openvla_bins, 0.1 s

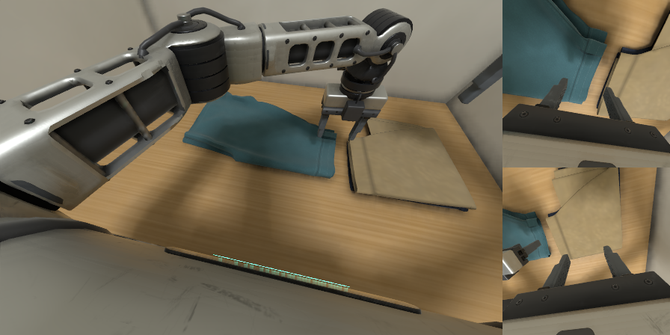R 421 -122 293, 0 54 84, 98 18 -11, 63. L 223 -90 440, 9 56 83, 97 14 -20, 68. Base. Head 12 57. Camera 412, 0 -54 -84

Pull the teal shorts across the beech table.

128 128 128 128 128 128 146 128 131 135 128 129 130 157 128 128 128 128 128
